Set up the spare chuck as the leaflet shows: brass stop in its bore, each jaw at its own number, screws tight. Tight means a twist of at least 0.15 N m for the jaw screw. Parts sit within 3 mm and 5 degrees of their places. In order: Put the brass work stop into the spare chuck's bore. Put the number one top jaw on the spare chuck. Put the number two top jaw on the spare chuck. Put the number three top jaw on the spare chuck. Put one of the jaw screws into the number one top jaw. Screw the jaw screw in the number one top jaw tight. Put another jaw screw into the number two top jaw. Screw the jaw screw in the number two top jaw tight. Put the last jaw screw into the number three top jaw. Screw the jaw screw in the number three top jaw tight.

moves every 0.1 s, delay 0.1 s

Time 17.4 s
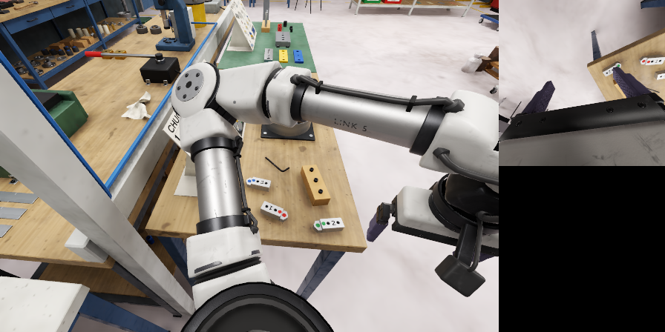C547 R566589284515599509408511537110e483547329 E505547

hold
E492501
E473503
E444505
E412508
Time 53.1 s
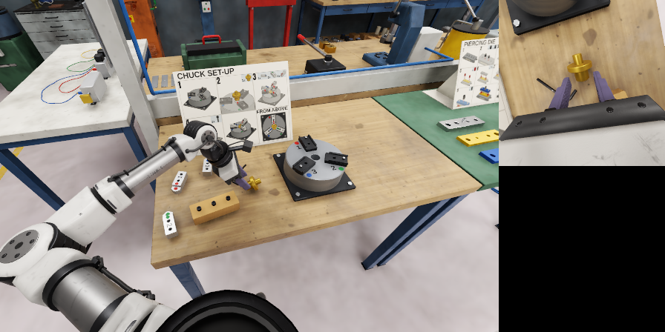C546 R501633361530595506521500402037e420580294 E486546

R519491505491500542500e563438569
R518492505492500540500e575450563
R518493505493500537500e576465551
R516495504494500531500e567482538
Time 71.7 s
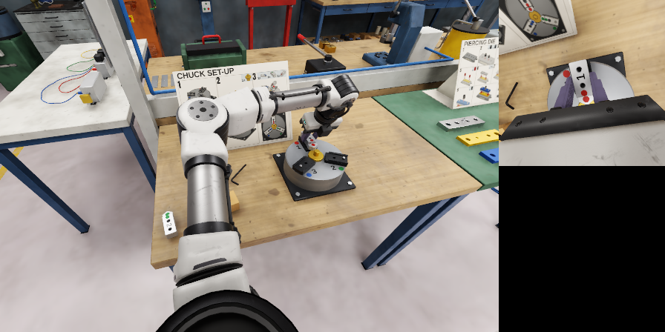C546 R553621397491593537597500524030e479562332 E486546

hold
hold
hold
hold
R501497499
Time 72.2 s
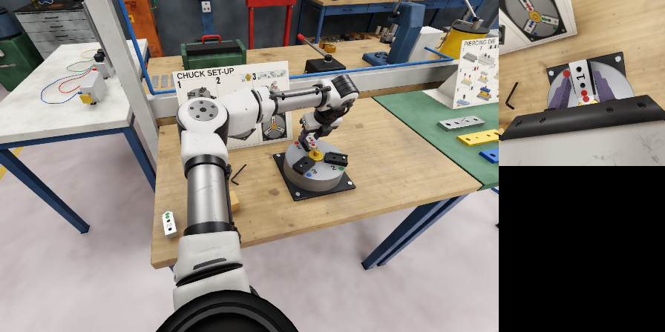C546 R553621397491593537597500524044e479562332 E486546

R500493496
R495487489500500499500
R486482483499500498504
R471485475499500496500e459490486
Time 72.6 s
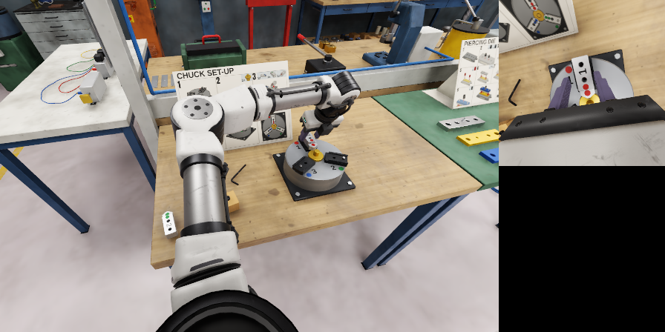C546 R551616393492593536597499524045e474559331 E486546

R457492469498500494500e444493479
R450497467498499493500e436499472
R449499467499499492500e437504467
R449501467500499493500e440505462
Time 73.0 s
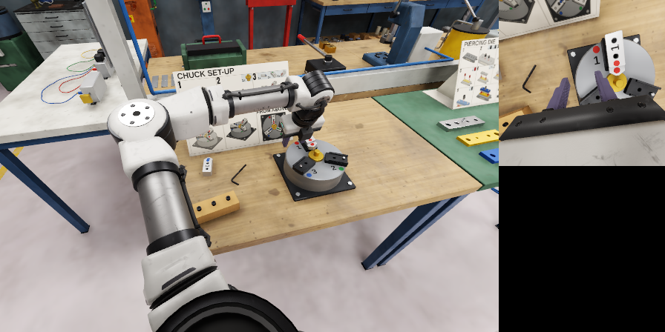C546 R531614379501594535596490525048e449558320 E486546

R447501467500498495500e443505457
R446503466500497499500e451504456
R446504467500497501500e457502454
R446505467499497503500e462501453
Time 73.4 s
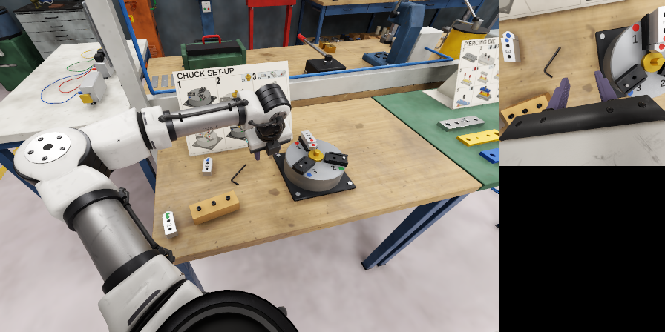C546 R509614365503593536595486528048e427560301 E486546

R445505467498497503500e466500450
R445506467497496504500e470500449
R445507467496496504500e475500448
R445509466493497504500e479503449
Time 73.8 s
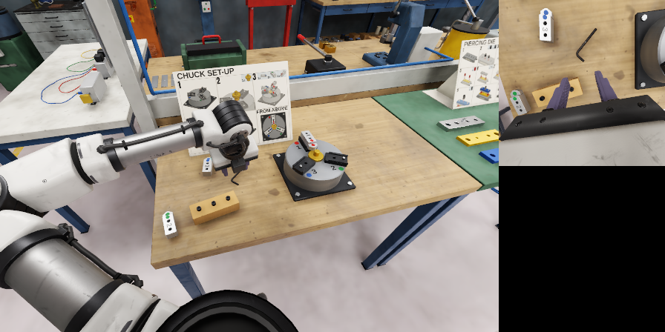C546 R486617352496594534594492533048e414560279 E486546

R446510465490497502500e483503449
R447511465487496500500
R448513465484497498500
R451515466484498497500
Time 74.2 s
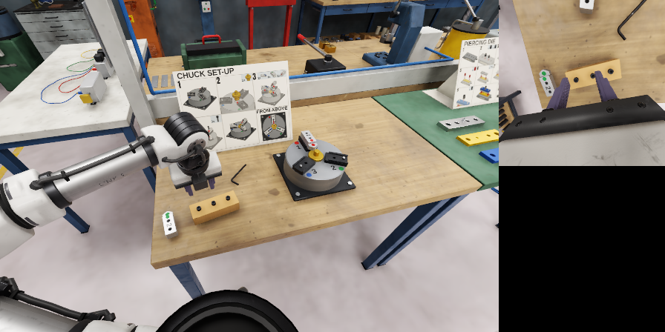C546 R463621337495598517593498538048e408563258 E486546

R455517469486498496500e495508464
R463518475489498497500
R473518481493499498500
R484516489
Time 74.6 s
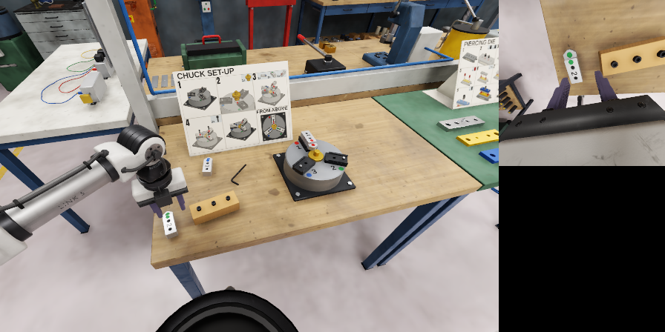C546 R446630326500600501592500540048e406567246 E486546

R491512494499500500500
R497507498
hold
hold
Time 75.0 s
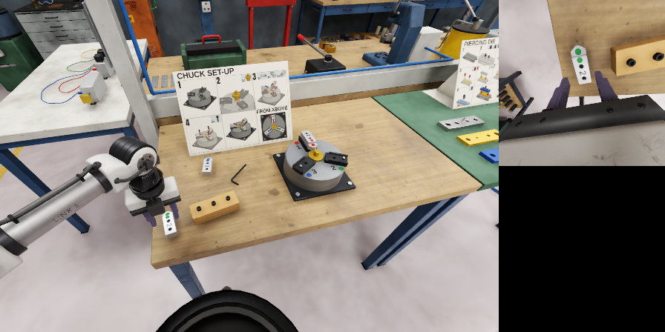C546 R445632325500600500592500540048e406569244 E486546

hold
hold
R500504501
R500509502
R500515503
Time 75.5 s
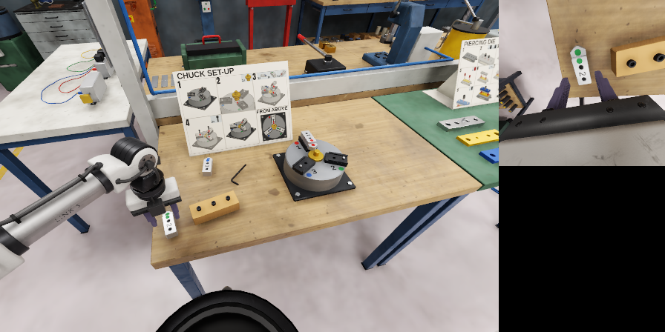C546 R445634325499600500592501540048e406570244 E486546

R500519503499501499500
R500519502e499507503
R500516500500500500500
R500510500
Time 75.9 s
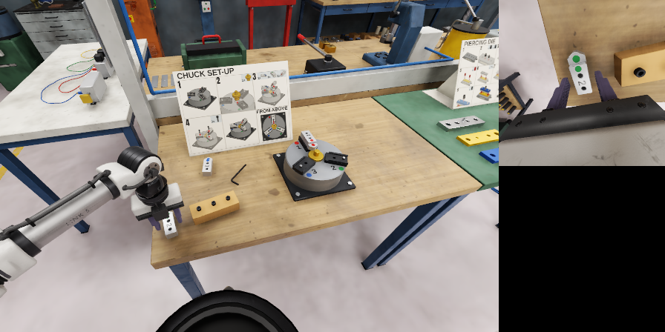C546 R445642326500600499592500539048e406573246 E486546

R500506500
R500503500
hold
hold
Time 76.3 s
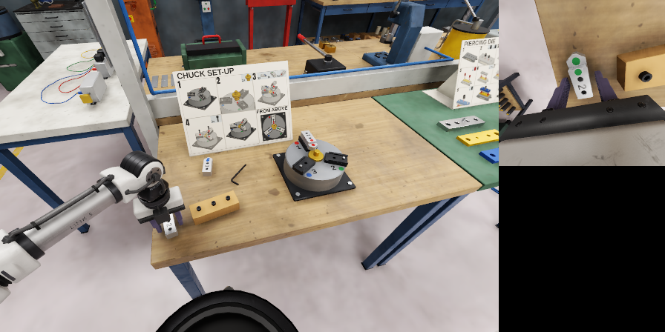C546 R445643326500600500592500539048e406574246 E486546

R500500500
R500500500500500500460
R500500500500500500460
R500500500500500500460
hold
R500500500500500500466
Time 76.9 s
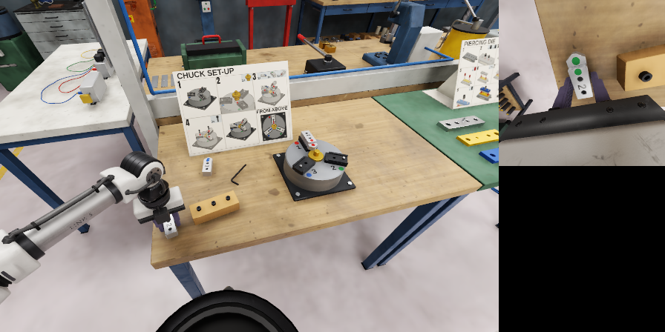C546 R445643326500600500592500539030e406574246 E486546

hold
R500499500
R500495500
R501488501
R507477504501499501500
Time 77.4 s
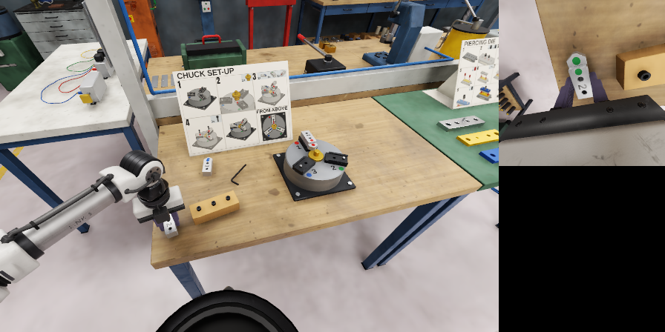C546 R446640327500600500592500540030e406573246 E486546

R516468507503498501500
R529465514506495502500e503480518
R540467519509492503500e504480527
R548471523512490503500e506481534
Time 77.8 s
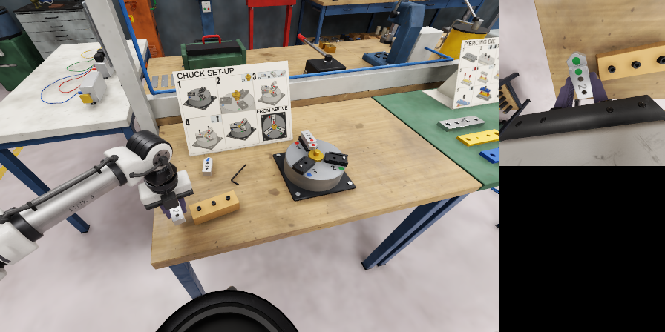C546 R459626333496599510588499548030e407566253 E486546

R551475525514489501500e507485536
R554479526515488498500e509489539
R555481526514488496500e512489542
R556484525512489493500e516493545
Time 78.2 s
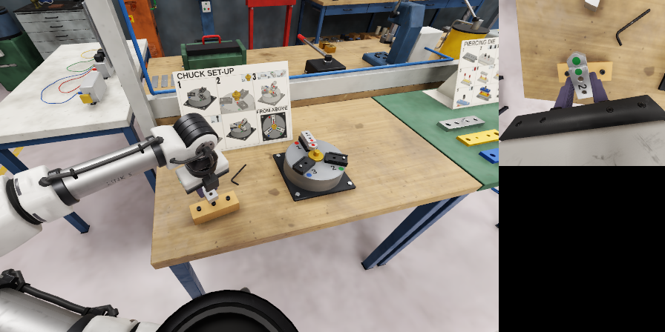C546 R479618342495596527580488559030e411560270 E486546

R557486524509489492500e519495548
R558487523505489491500e524495551
R559489523502489490500e529495551
R559491523500490490500e532497549
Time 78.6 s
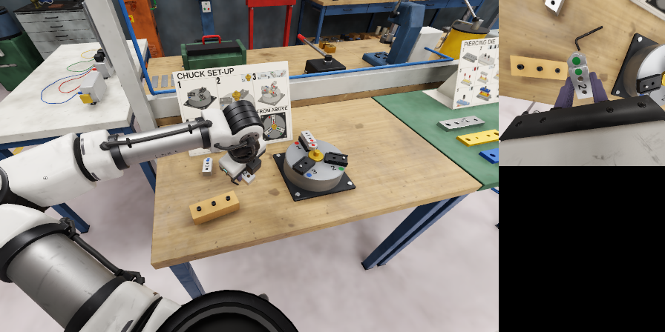C546 R507612353503594534565473571030e421557292 E486546

R558492523500490490500e535498546
R558493522498489491500e540498545
R557495521495489493500e545498544
R557497520491489495500e552499543
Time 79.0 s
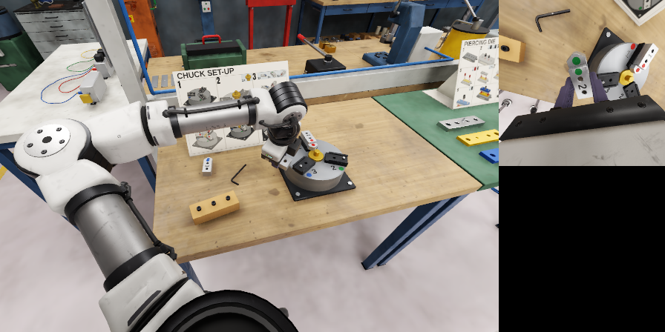C546 R531610362508595529549471582030e439557312 E486546

R557498519488489497500e557500540
R556500519486489499500e563502537
R555501519486489501500e567504532
R553504517487490502500e568505526
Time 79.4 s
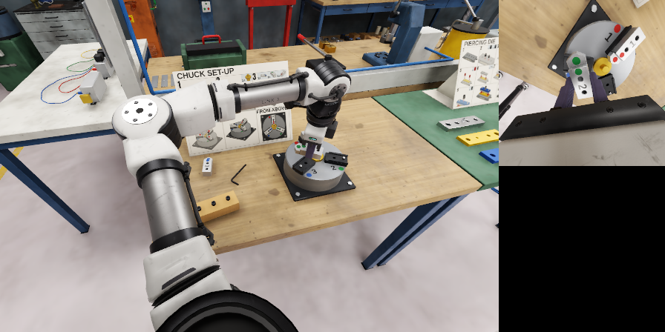C546 R552610369506599512536487592030e465557328 E486546

R549507516489492503500e565507519
R540510514493495503500e554508512
R531512511497498502500e540509507
R519512507499499501500e524509504
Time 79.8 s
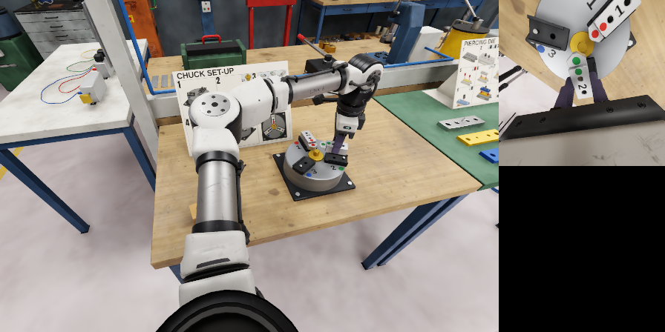C546 R570614375501600500528500596030e489560333 E486546

R509511504e511506502
R502507502
hold
hold
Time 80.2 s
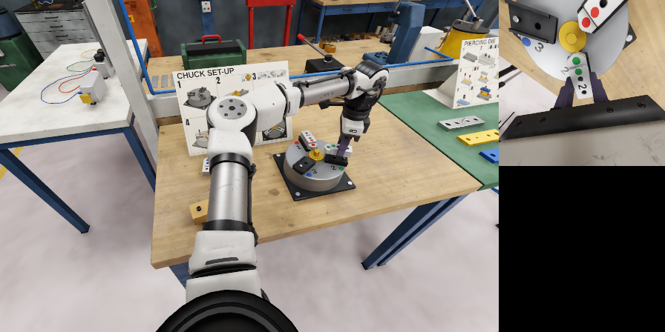C546 R573617376501600500528500596030e492562334 E486546

hold
R500500500
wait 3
R500501500
R500503499
R500504499500500499500
R501505499
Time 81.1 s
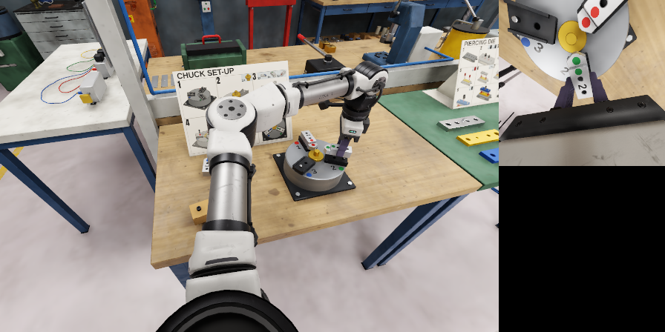C546 R573618376501600500528500596030e492563334 E486546

R501505499
R501505499
R500504500
R500503500
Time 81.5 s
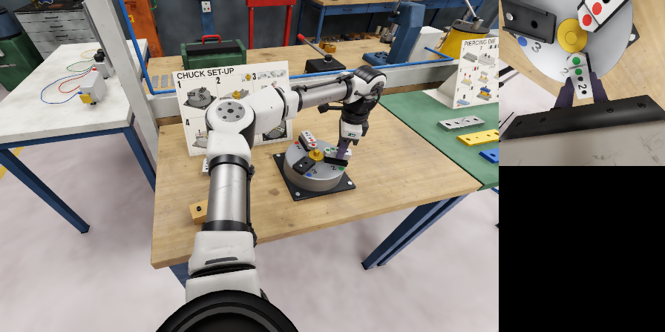C546 R573620376502600500528500596030e491564334 E486546

R500503500
R500504500
R500505500
R500504500
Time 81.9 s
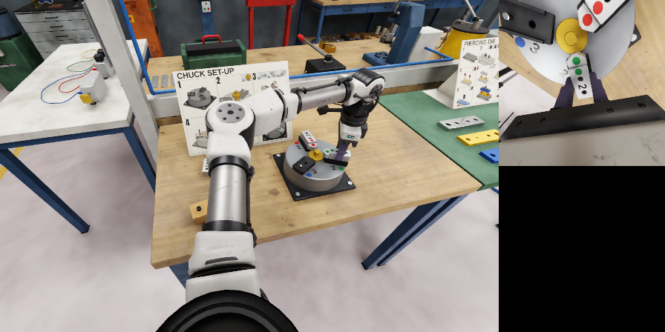C546 R573622376502600500528500596030e491565334 E486546

R500503500
hold
hold
R500500500
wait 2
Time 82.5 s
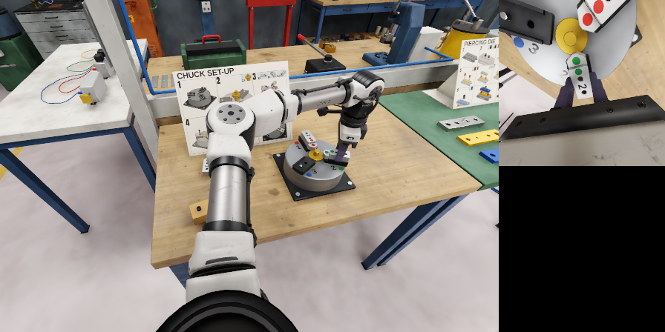C546 R573622376502600500528500596030e491565335 E486546

hold
R500500500500500500514
hold
hold
hold
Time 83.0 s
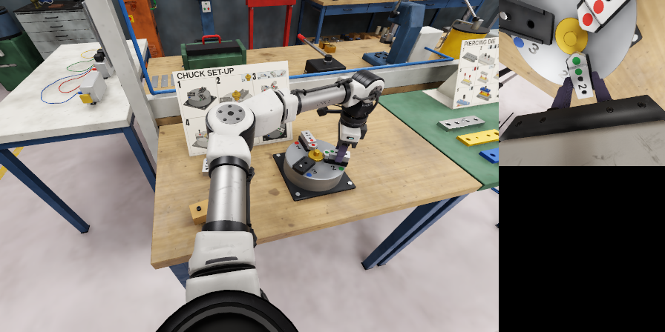C546 R573622376502600500528500596044e491565335 E486546

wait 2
R500496500
R498491500
R488484501501501499500
R475480501504503499504
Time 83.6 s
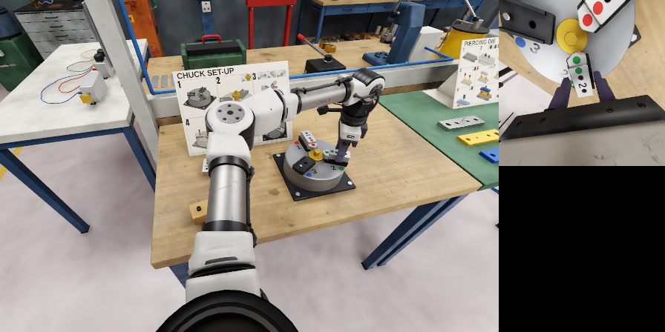C546 R572620376502600500528499596044e489564334 E486546

R458484503511509498500e449487490
R445491505518516497500e430489482
R438497506521520498500e425493475
R437500506521522501500e428497469
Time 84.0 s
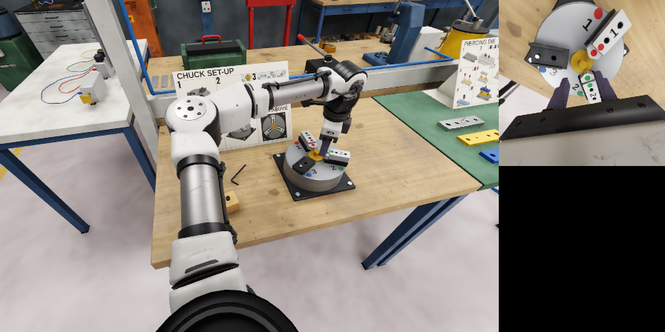C546 R550614378508597522547476585048e463559327 E486546

R437502504516522505500e438499467
R436503502511522509500e447500466
R434505501506521512500e455499466
R433507501503521514500e462498467
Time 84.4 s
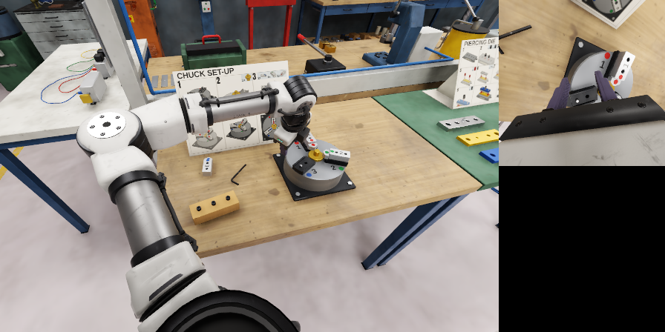C546 R526615379509592537571468563048e439559313 E486546

R434509500501521514500e468498468
R434509499499521514500e471499468
R434511499498521514500e474501469
R435514499498521514500e476503469
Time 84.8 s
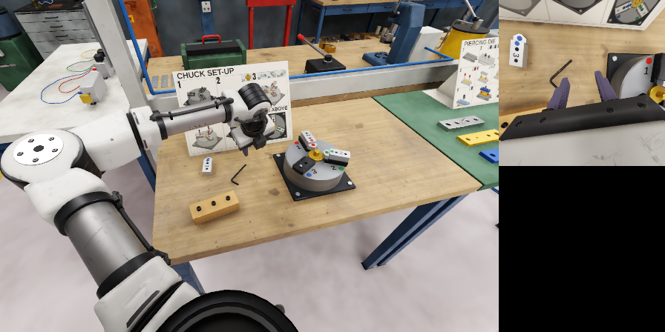C546 R498618379502593537591484537048e426559298 E486546

R438516500500520512500e477506468
R442518500502518509500e478510467
R452520500502513506500e482512472
R464520500502507503500e487512479
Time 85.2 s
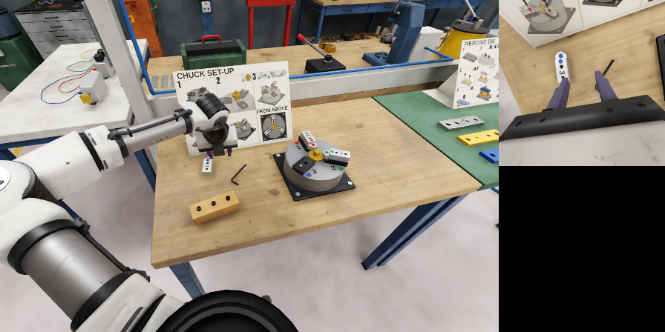C546 R473625379498592539599498510048e417563285 E486546

R479518501501503501500
R489514500
R496508500
hold
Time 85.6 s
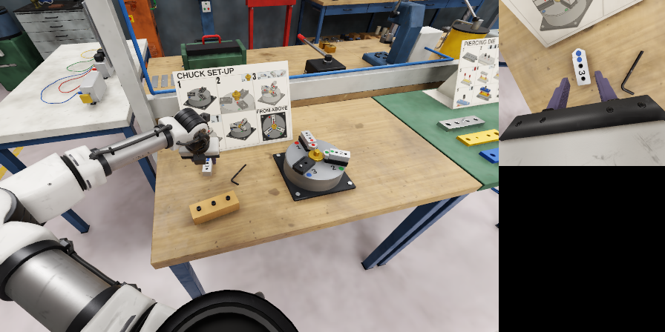C546 R464632379498592540600500506048e414567282 E486546

hold
hold
hold
R501506503500501500500
R501513506500502500500
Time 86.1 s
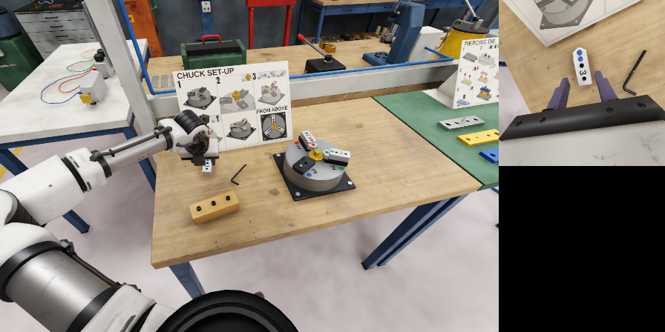C546 R464633380498592540600500505048e414567283 E486546

R501518508
R501519509
R501515507
R500510504e501502503
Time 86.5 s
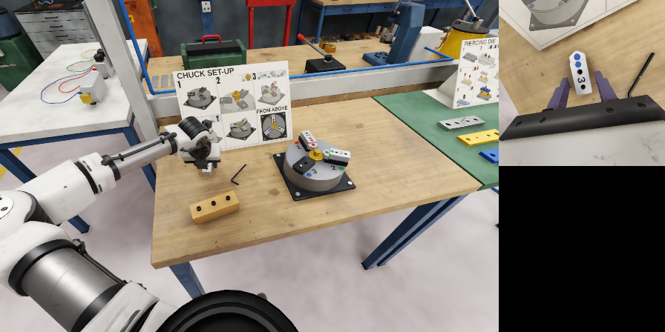C546 R465641383499592540600500504048e415572286 E486546

R500505502
hold
R500500500500501501500
hold
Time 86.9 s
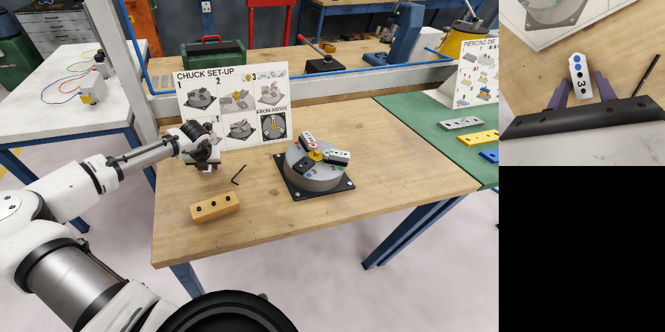C546 R465642384499592540600500504048e416572286 E486546

R500500500500500500500
R500500500500500500460
R500500500500500500460
R500500500500500500460
hold
R500500500500500500462
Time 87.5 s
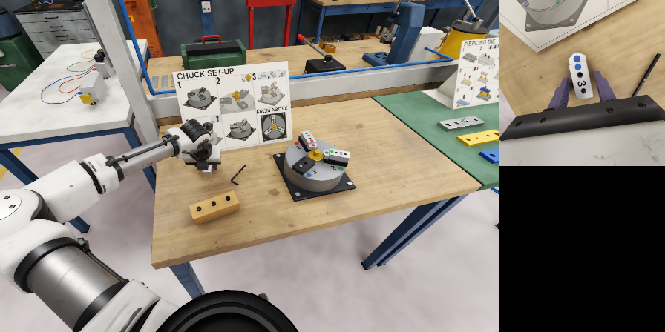C546 R465642384498592540600500503031e416572286 E486546

hold
R500499500
R500495500
R502487500
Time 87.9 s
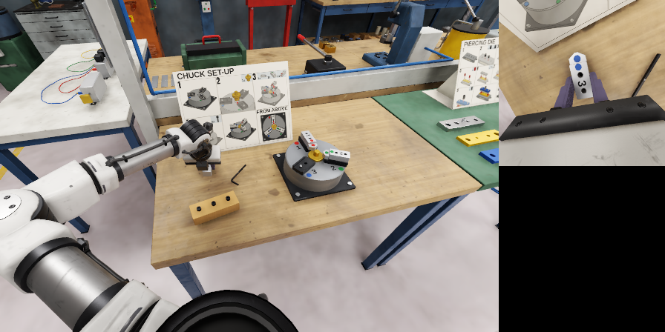C546 R465641384498592540600500503030e416572286 E486546

R510476498500503501500
R521466496499506502500
R537464494498511504500e511475513
R549467492498516507500e517472520
